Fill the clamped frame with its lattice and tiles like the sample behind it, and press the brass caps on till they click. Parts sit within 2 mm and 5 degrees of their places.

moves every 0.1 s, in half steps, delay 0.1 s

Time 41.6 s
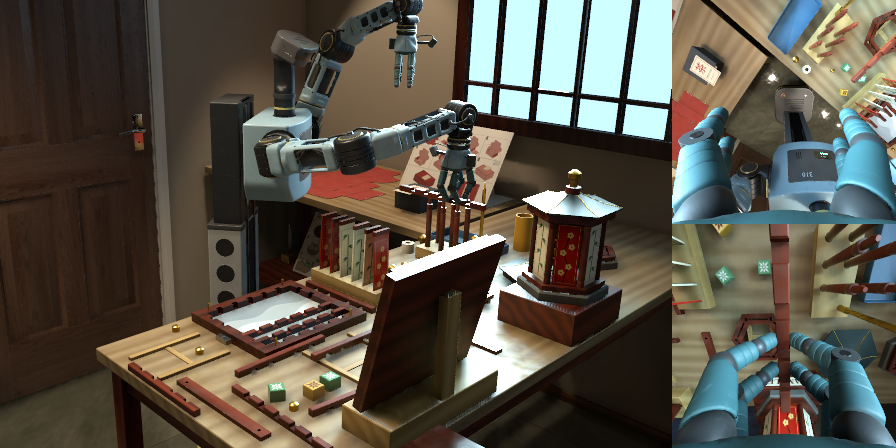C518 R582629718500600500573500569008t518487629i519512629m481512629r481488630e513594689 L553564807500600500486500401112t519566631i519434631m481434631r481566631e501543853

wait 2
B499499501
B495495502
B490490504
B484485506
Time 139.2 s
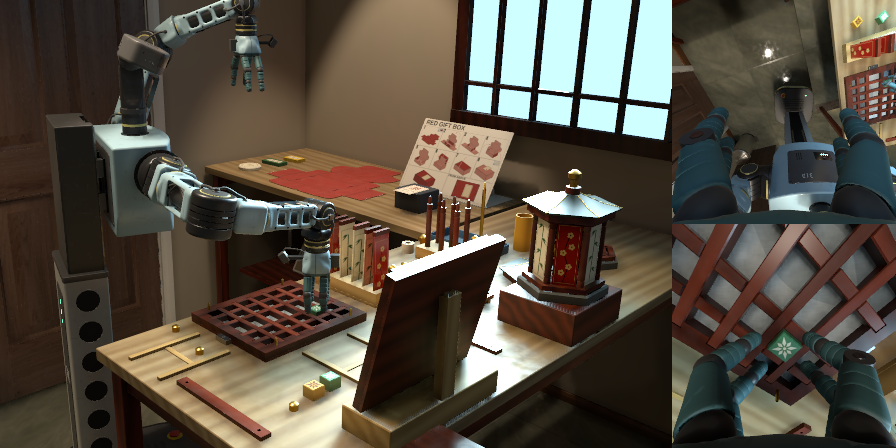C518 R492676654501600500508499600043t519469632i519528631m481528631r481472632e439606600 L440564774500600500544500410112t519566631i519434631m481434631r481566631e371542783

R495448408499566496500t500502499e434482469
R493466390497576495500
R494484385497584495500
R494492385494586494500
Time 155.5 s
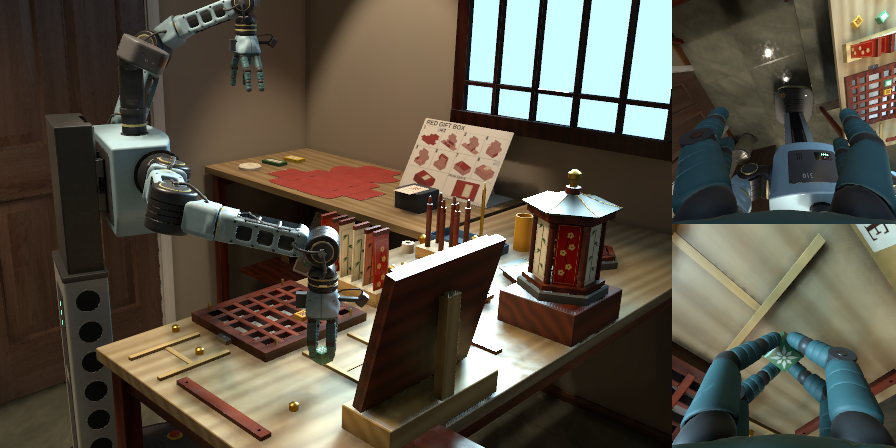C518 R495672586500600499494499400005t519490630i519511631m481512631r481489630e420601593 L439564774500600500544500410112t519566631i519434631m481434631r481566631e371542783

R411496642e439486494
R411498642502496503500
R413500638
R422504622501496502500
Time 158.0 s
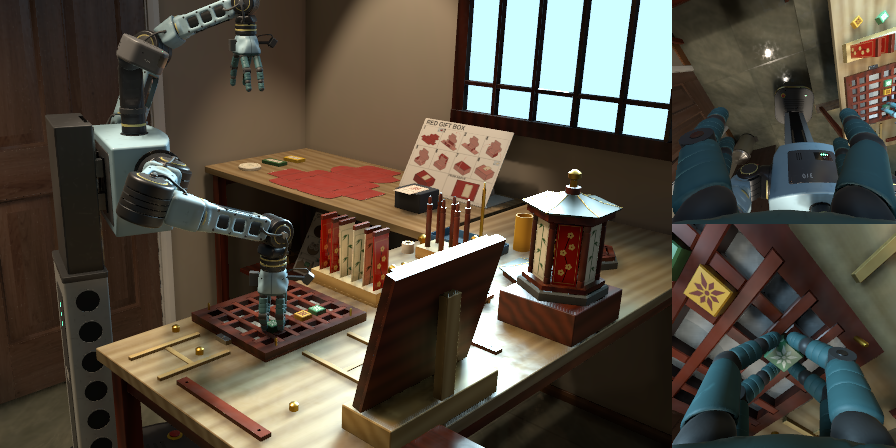C518 R468681631499600499498499400005t519490630i519511631m481512631r481488630e410597592 L439564774500600500544500410112t519566631i519434631m481434631r481566631e371542783

Rt500494500i500505500m500505500r500495500
Rt500491500i500509500m500508500r500492500
Rt499490501i500510501m500509501r500491501
Rt499490501i500510501m500508500r500491501
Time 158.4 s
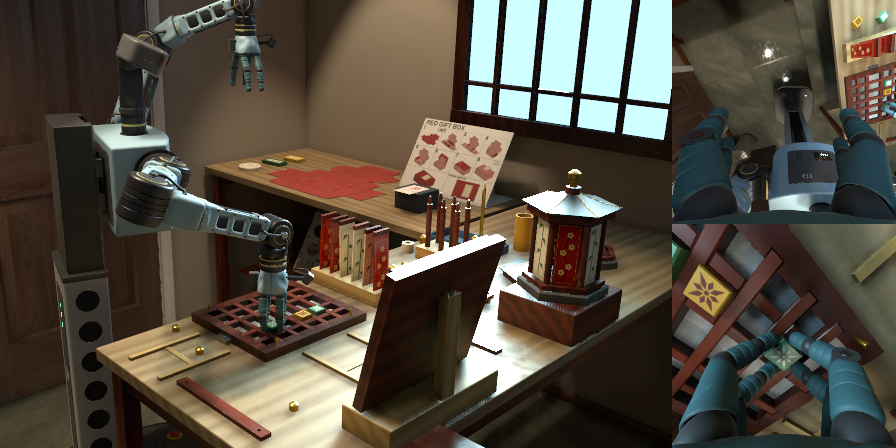C518 R468681631499600499498499400013t519485630i519514630m481516630r481484630e410597592 L439564774500600500544500410112t519566631i519434631m481434631r481566631e371542783

Ri500508501m500506500r500493501
Rt500494501m500504500r500494501
Rm500499501
Rt500497502m500497501
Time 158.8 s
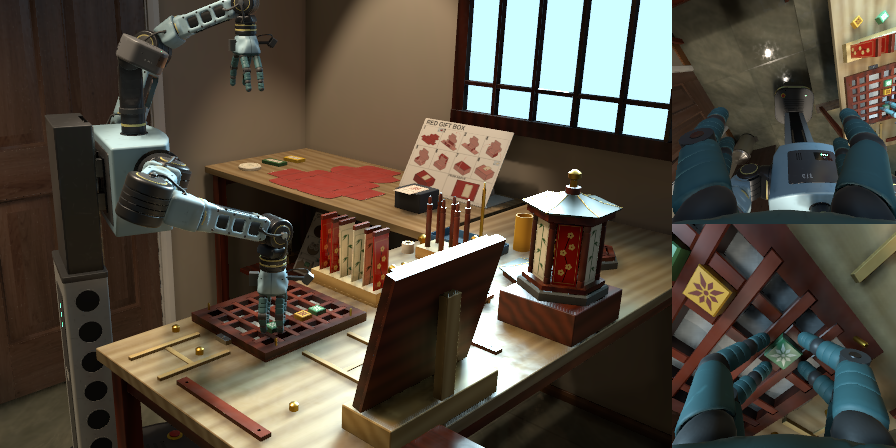C518 R468681631499600499498499400029t518478630i519522631m481524631r481478631e410597592 L439564774500600500544500410112t519566631i519434631m481434631r481566631e371542783

Rt500498502i500501501m500496500
Rt500499502i500498501r500498501
Rt500499501i500496500r500502500
R498500501t500499501r500504500
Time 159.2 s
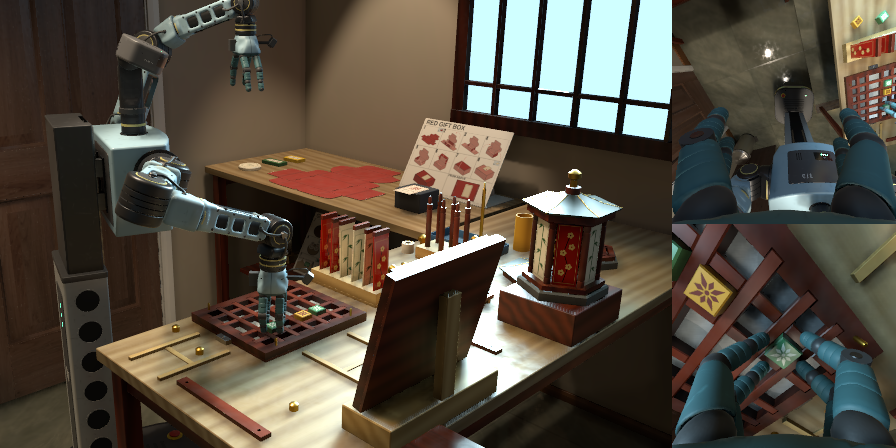C518 R468681631499600499498499400030t518478632i519524632m481521631r481475631e409597592 L439564774500600500544500410112t519566631i519434631m481434631r481566631e371542783

R497492499t500496500i500500499m500503500r500501499
R496474498t500493500i500503499m500505500r500498500
R496454493499502498500t500495500r500497500
R493450467499508498500t500499499
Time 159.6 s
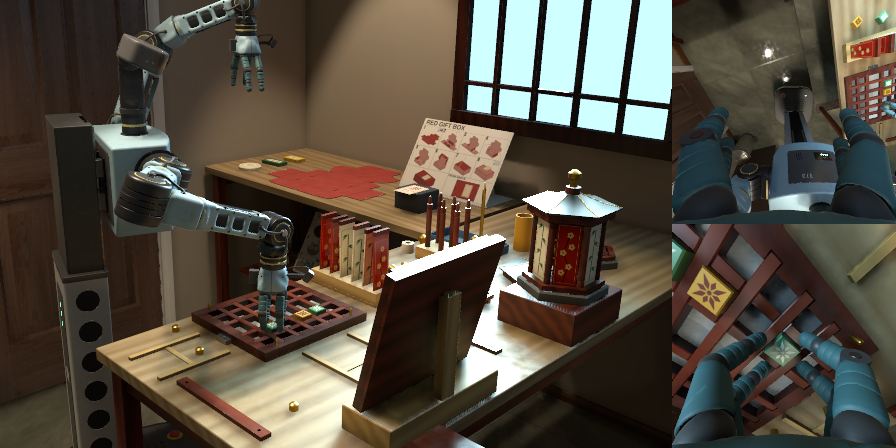C518 R468678630499600499498499400035t518473632i519524631m481523631r481476631e409597592 L440564774500600500544500410112t519566631i519434631m481434631r481566631e371542783

R489456428500516500500t500502499i500501500e439492502
R483472387500526500500e428492507
R480486360500534500500e427490509
R478494342500542500500e437494510
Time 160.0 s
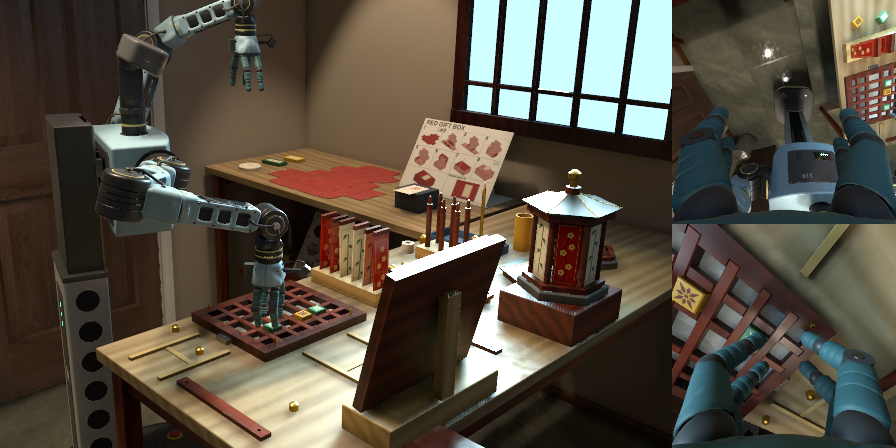C518 R466672617499600499487499401035t518474631i519526631m481525631r481475631e399595592 L439564774500600500545500410112t519566631i519434631m481434631r481566631e371542783

R477496333500548500500e453496509
R475498330499550498500e468502506
R475498327499552498500e487508502
R477500329497550499500
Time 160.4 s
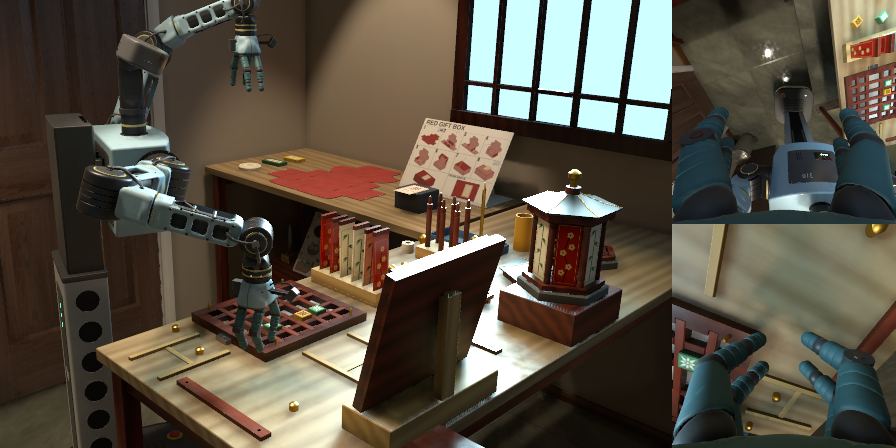C518 R463671588499600501460500408035t518474631i519526631m481525631r481475631e390595594 L439564774500600500544500410112t519566631i519434631m481434631r481566631e371542783

R478500331497548499500
R478502342497542499500
R479502358497536499500
R484510391497526499500
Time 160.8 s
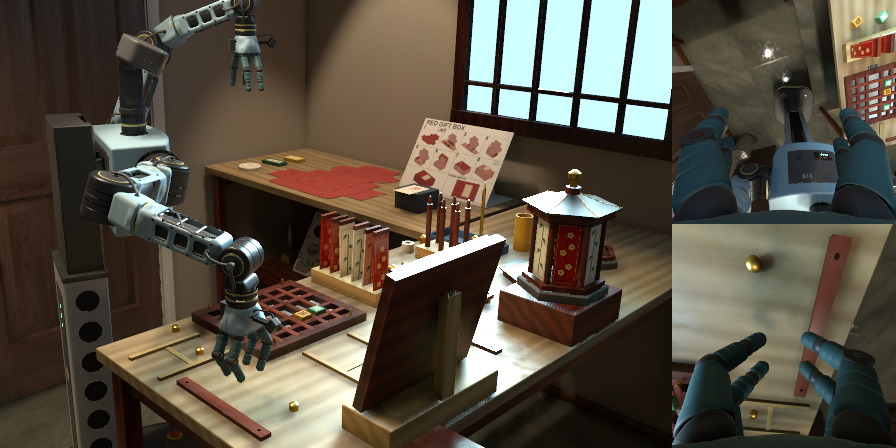C518 R459671559500600502436501423035t518474631i519526631m481525631r481475631e392597593 L439564774500600500544500410112t519566631i519434631m481434631r481566631e371542783

R488518424497516499500
R494522458496510501500
R498518482
R499512496497502499500
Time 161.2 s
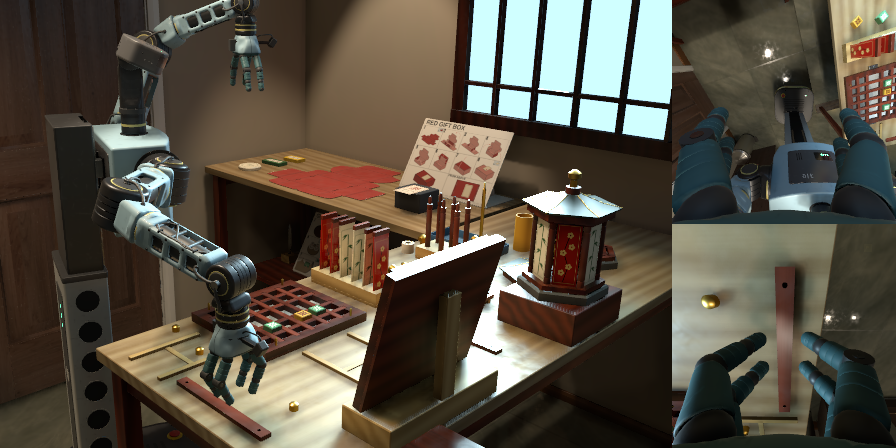C518 R457675546500600501428500430035t518474631i519526631m481525631r481475631e398600591 L439564774500600500544500410112t519566631i519434631m481434631r481566631e371542783

hold
R498500501
hold
hold
R497510502
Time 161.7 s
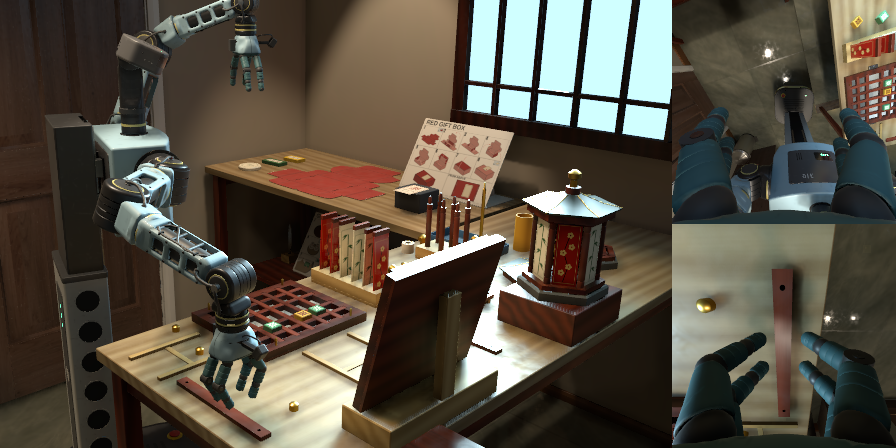C518 R457676546500600500428500430035t518474631i519526631m481525631r481475631e398601591 L439564774500600500544500410112t519566631i519434631m481434631r481566631e371542783

R498526504
R499542506
R499552506
R499546503
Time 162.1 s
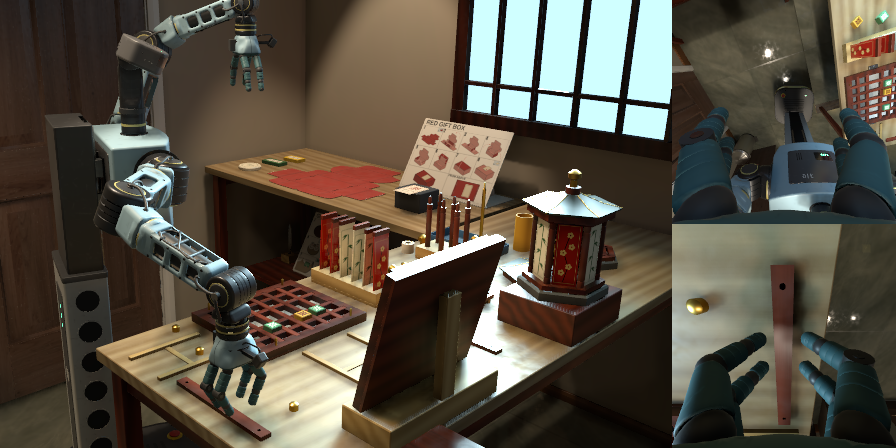C518 R457681547500600500428500430035t518474631i519526631m481525631r481475631e399602591 L439564774500600500544500410112t519566631i519434631m481434631r481566631e371542783

R498532501t500503500i500497500m500497500r500503500
R498516501t500504499i500494499m500493498r500507498
R497508502t500502500i500497500m500498500r500502500
Rt500504499i500493498m500492498r500508498
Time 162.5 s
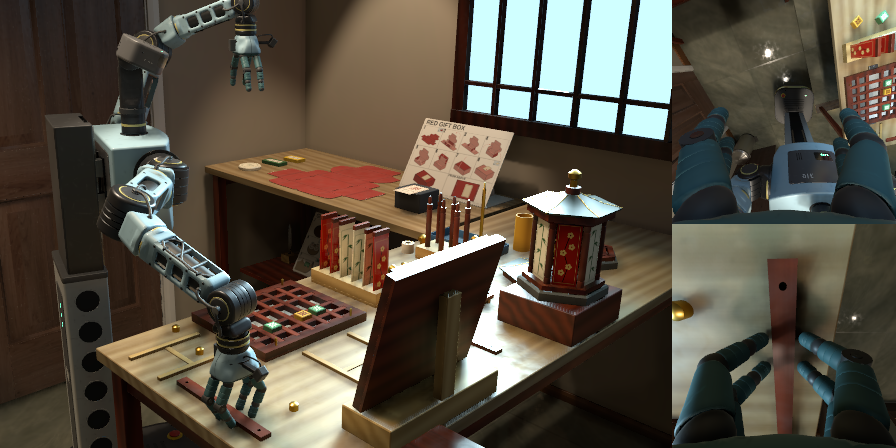C518 R457686547500600500428500430029t518477630i519522630m481522630r481479630e401604591 L439564774500600500544500410112t519566631i519434631m481434631r481566631e371542783

Rt500509498i500486496m500486496r500514496
Rt500514496i500479492m500478492r500522492
Rt500513495i500481492m500479491r500522491
Rt500512496m500480492
hold
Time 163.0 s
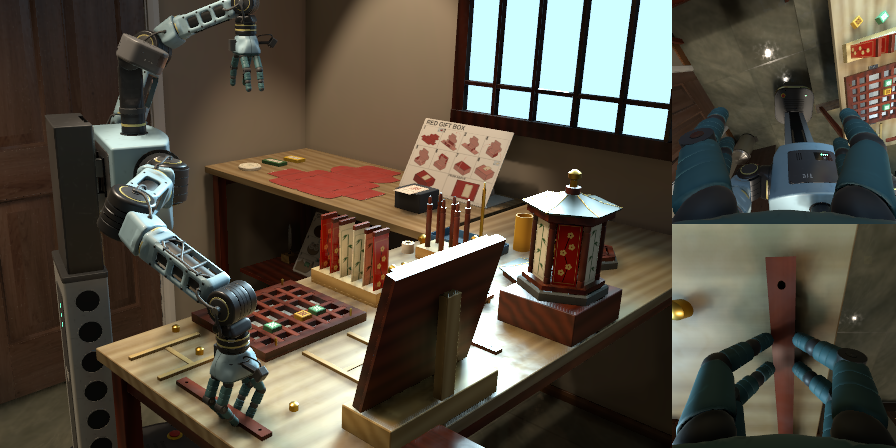C518 R457687547500600501428500430018t518482629i519517629m481517629r481482630e401604591 L439564774500600500544500410112t519566631i519434631m481434631r481566631e371542783

hold
R497496499
R497486499
R498466501498496501500
R503446508500492500500
R511430531500482500500
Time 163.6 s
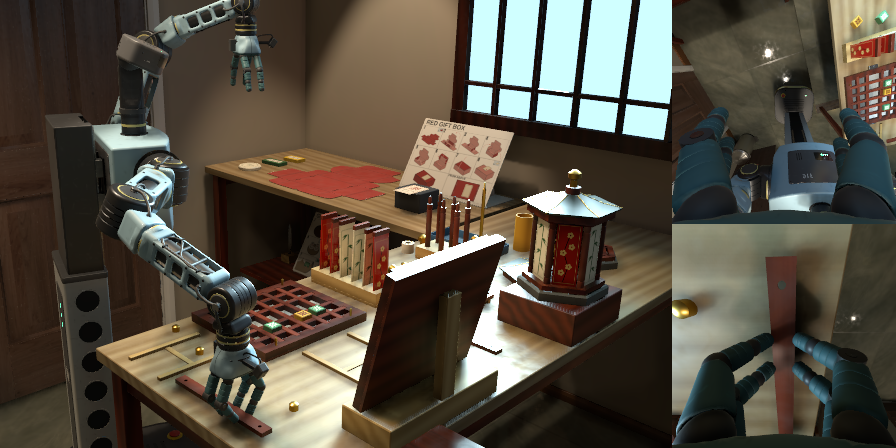C518 R457684547500600500429500429018t518482629i519517629m481517630r481483630e400604591 L439564774500600500544500410112t519566631i519434631m481434631r481566631e371542783

R524424558500470500500e477474505
R540436591500458500500e483478504
R552454616500446500500e492484503
R560476635502436499500e507488500
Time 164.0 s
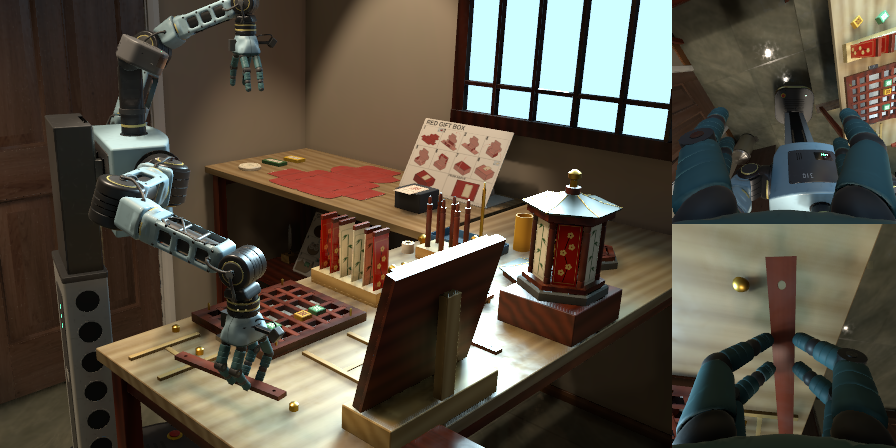C518 R464671560500600499447499415018t518482629i519517629m481517630r481483630e396598592 L439564774500600500544500410112t519566631i519434631m481434631r481566631e371542783

R564488645503430501500e522498497
R566496648503426501500
R567498650503422501500
R567500650502420499500
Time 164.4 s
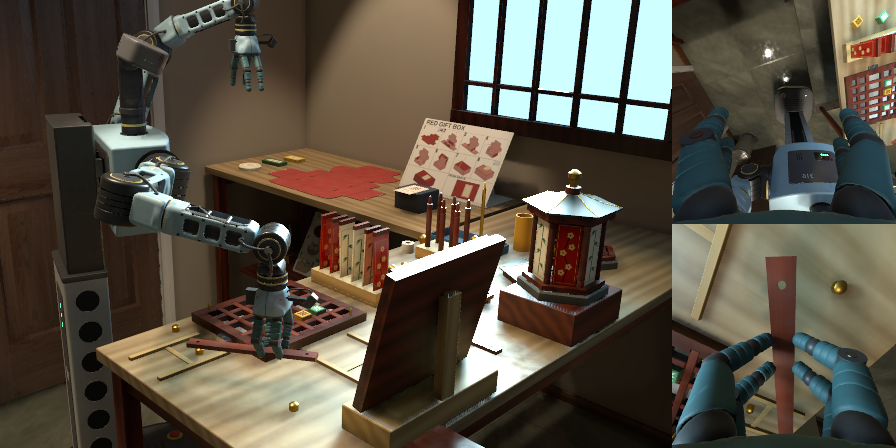C518 R474670582500600500482500402018t518482629i519517629m481517630r481483630e399597592 L439564774500600500544500410112t519566631i519434631m481434631r481566631e371542783

R567500650502420499500
R567498650502422499500
R566498648503424501500
R565498646503430501500
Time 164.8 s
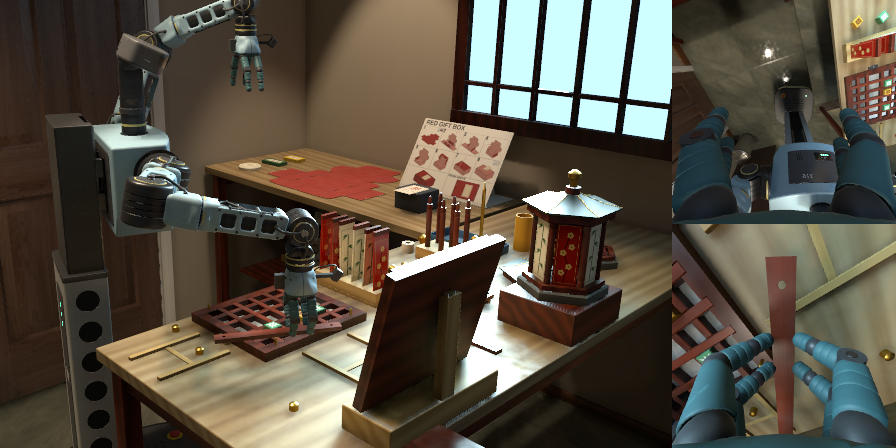C518 R486670607500600499529500404018t518482629i519517629m481517630r481483630e411599591 L439564774500600500544500410112t519566631i519434631m481434631r481566631e371542783

R559500638502438499500
R552504624502450499500
R545508605502460499500
R531516573500474500500
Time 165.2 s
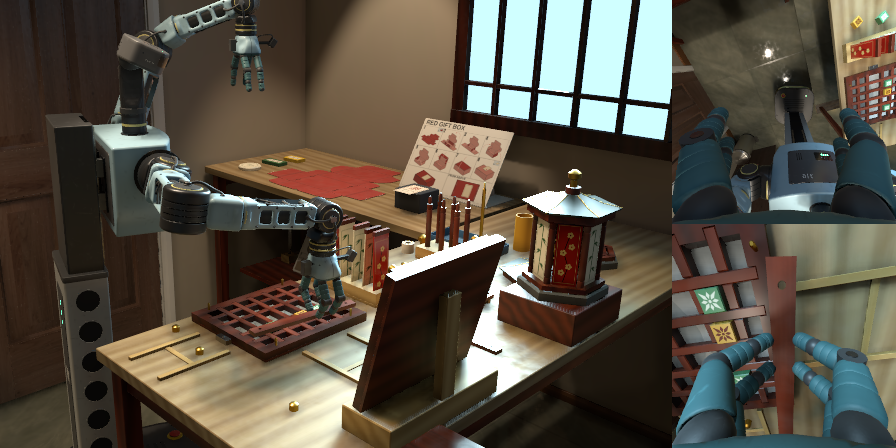C518 R496670631499600500561500421018t518482629i519517629m481517630r481483630e428602595 L439564774500600500544500410112t519566631i519434631m481434631r481566631e371542783

R517522544500484500500
R506522520
R500516507
hold
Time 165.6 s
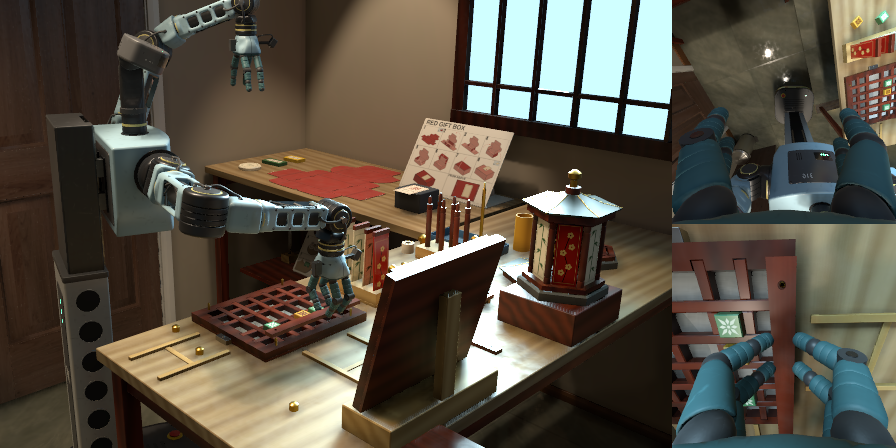C518 R500674638499600500569501427018t518482629i519517629m481517630r481483630e436605598 L439564774500600500544500410112t519566631i519434631m481434631r481566631e371542783

R498500501501500497500
R498498501
hold
R497498499500500500500
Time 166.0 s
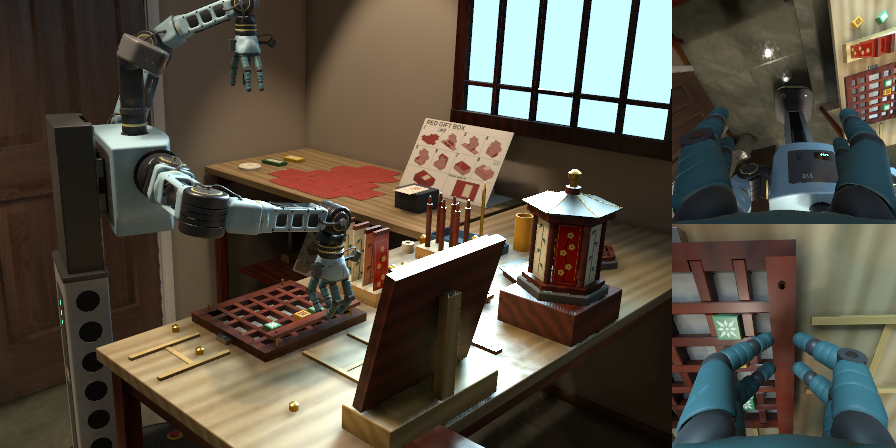C518 R500675638500600500569500427018t518482629i519517629m481517630r481483630e436605598 L439564774500600500544500410112t519566631i519434631m481434631r481566631e371542783

hold
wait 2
R497502502
R496508501t500511496i500482493m500479491
R496512501
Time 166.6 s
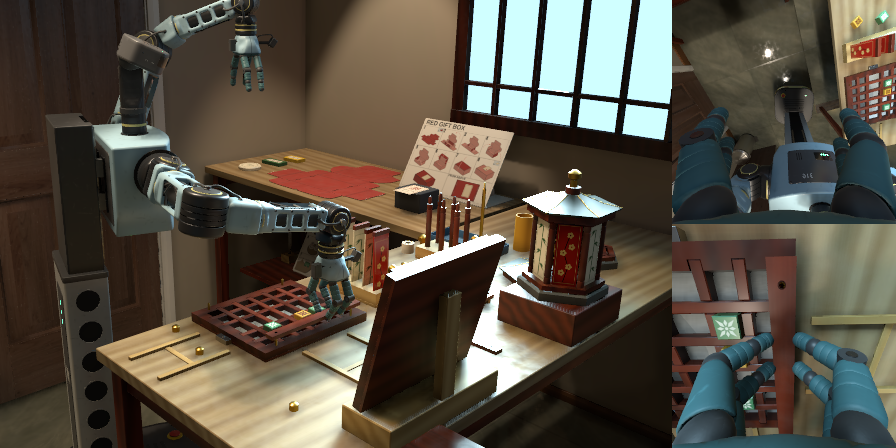C518 R500675638499600500569500427018t518482629i519517629m481517630r481483630e436605598 L439564774500600500544500410112t519566631i519434631m481434631r481566631e371542783

R496512498
R498510501
R498508501
R497506502
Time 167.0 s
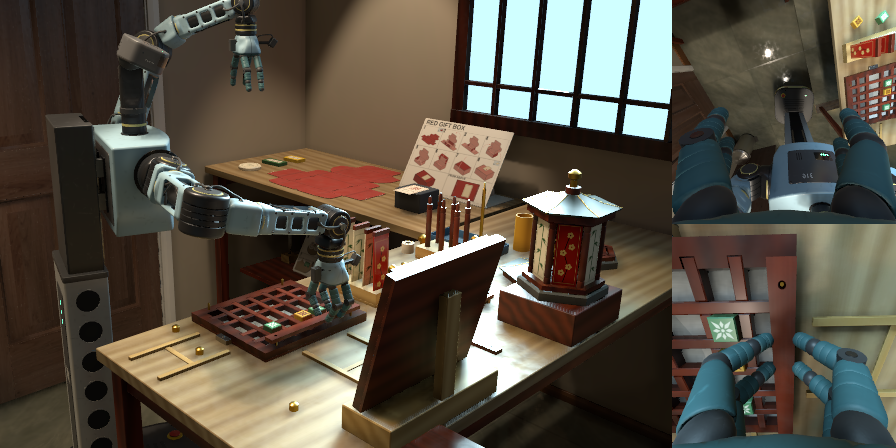C518 R500677638499600500569500427018t518482629i519517629m481517630r481483630e437605598 L439564774500600500544500410112t519566631i519434631m481434631r481566631e371542783

R496504501
hold
hold
hold
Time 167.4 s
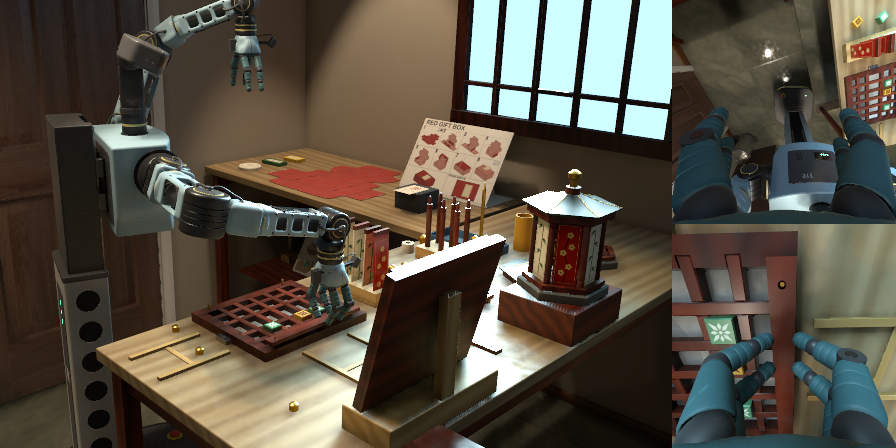C518 R500679638500600500569500427018t518482629i519517629m481517630r481483630e437606598 L439564774500600500544500410112t519566631i519434631m481434631r481566631e371542783

R498506501
R498512501t500508498i500486495m500484494r500516494
R498514501t500503499i500495498m500494498r500505498
R498510501t500499500i500501500m500501500r500499500
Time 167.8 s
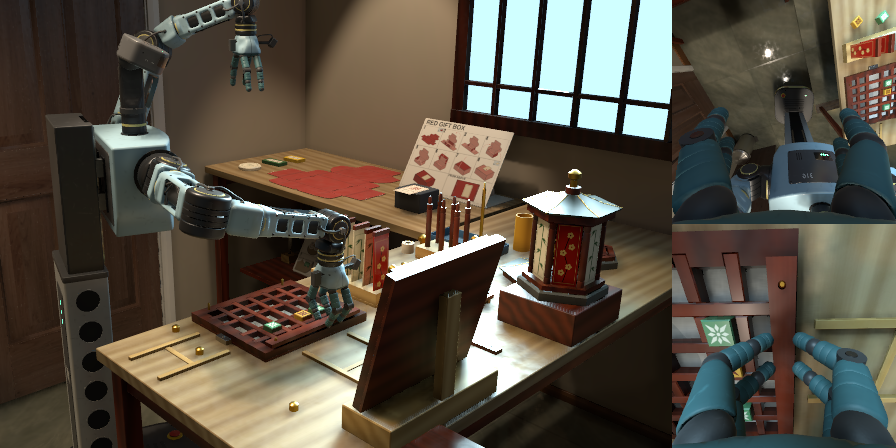C518 R500680638499600500569501427019t518482630i519517629m481517630r481482630e437606599 L439564774500600500544500410112t519566631i519434631m481434631r481566631e371542783

R497504499500500500500t500497500i500503500m500503500r500497500
Ri500503500m500503500
R497500499
Rt500499500i500502500m500502500r500498500
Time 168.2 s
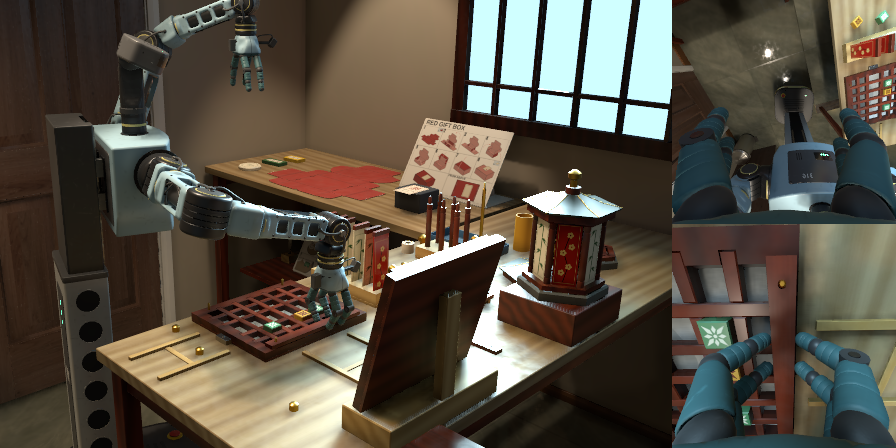C518 R500681638499600500569501427025t518479630i519520630m481521630r481479630e437606599 L439564774500600500544500410112t519566631i519434631m481434631r481566631e371542783

Rt500498501i500503501m500503501r500497501
Rt500497501i500503501m500503501r500497501
Ri500503501m500503501r500497501
hold
Rt500499500
Ri500501500m500501500
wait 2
R497492502
R497482502
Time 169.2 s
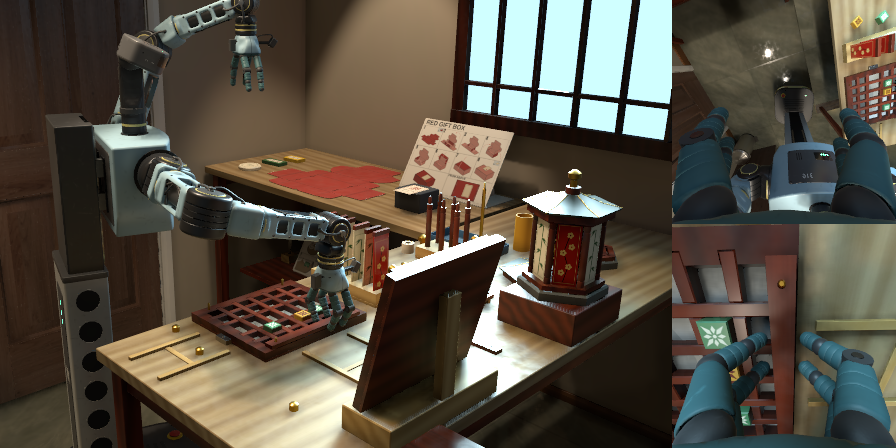C518 R500681638499600500569501427033t518475631i519524631m481525631r481476631e437606599 L439564774500600500544500410112t519566631i519434631m481434631r481566631e371542783

R497464502
R496450505
R485444522
R475446543
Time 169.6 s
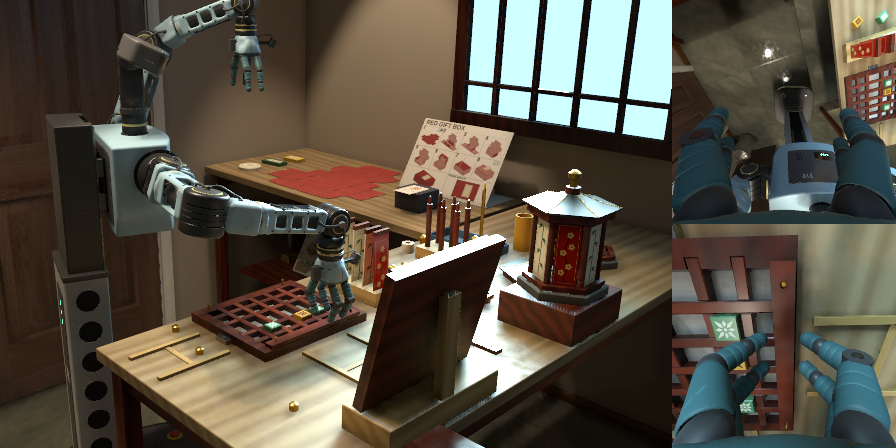C518 R500675639499600500569501427033t518475631i519525631m481525631r481476631e436605598 L439564774500600500544500410112t519566631i519434631m481434631r481566631e371542783

R468464554
R468480557
R475494545
R480498532
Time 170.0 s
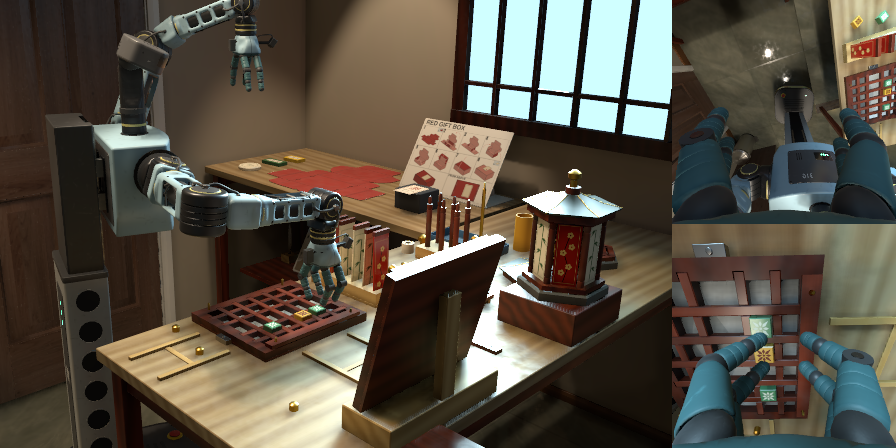C518 R495669647500600500569500427033t518475631i519525631m481525631r481476631e437605598 L439564774500600500544500410112t519566631i519434631m481434631r481566631e371542783

hold
R493498507501500502500
hold
hold
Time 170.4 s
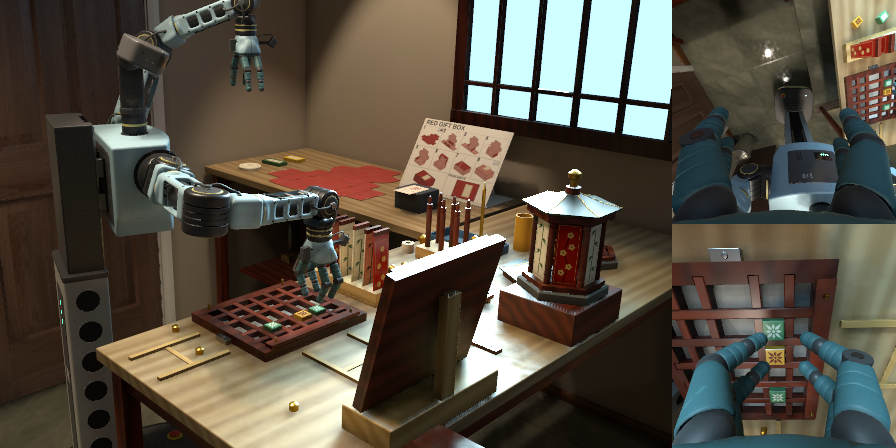C518 R493669650499600500569501427033t518475631i519525631m481525631r481476631e437605599 L439564774500600500544500410112t519566631i519434631m481434631r481566631e371542783

hold
B501501498
B505505494
B510510487
B516516479
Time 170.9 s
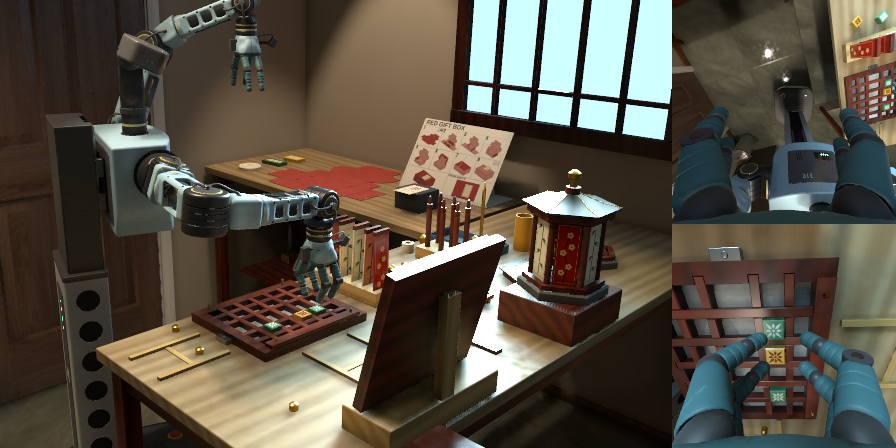C518 R493669650499600500568501427033t518475631i519525631m481525631r481476631e437605599 L440564774500600500544500410112t519566631i519434631m481434631r481566631e372542784

B522522471
B527527465
B532530459
B536534453
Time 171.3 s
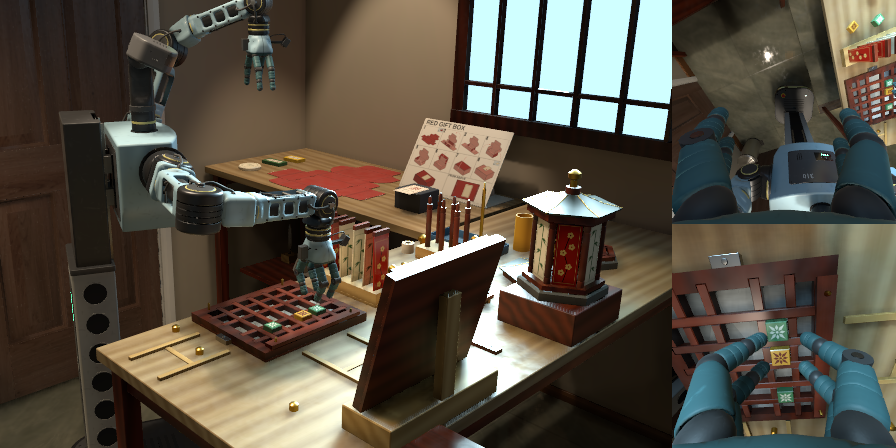C518 R492669652499600500562501421033t518475631i519525631m481525631r481476631e433605606 L450564780500600500536500407112t519566631i519434631m481434631r481566631e382542795

B541538448
B544541444
B547543440
B549545437
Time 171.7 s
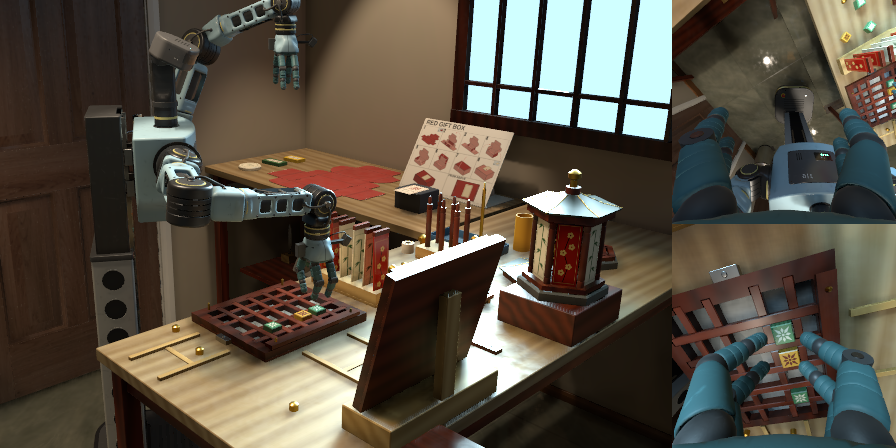C518 R492669654499600501549501413033t518475631i519525631m481525631r481476631e426605618 L469564787500600500522500402112t519566631i519434631m481434631r481566631e405542812

B552547435
B553548433
B553548432
B553548433
